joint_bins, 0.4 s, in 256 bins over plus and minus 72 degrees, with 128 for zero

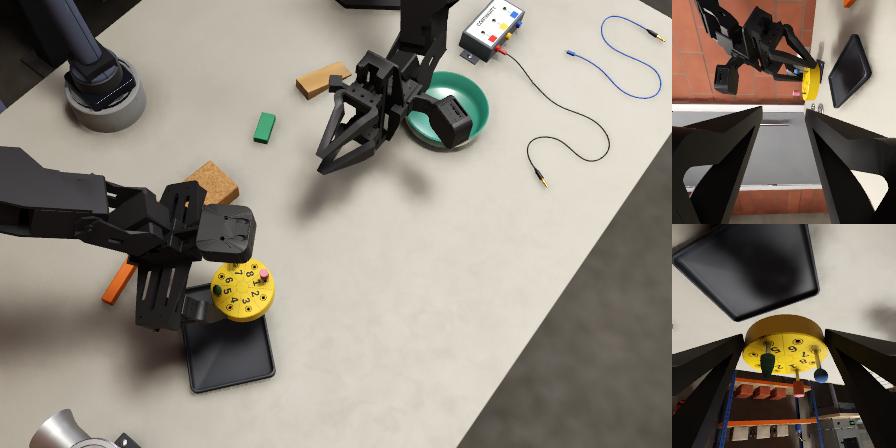R joints 56 12 104 -12 36 25, 352 -79 99, 37 33 -87, -64 77 2, 65. L joints 36 14 133 130 65 -67, 335 96 146, 18 -98 -4, 3 4 -100, 34. Camera 600 -196 807, -28 33 -90, 70 71 4

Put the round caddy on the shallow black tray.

122 128 139 131 118 123 241 128 128 128 128 128 128 133
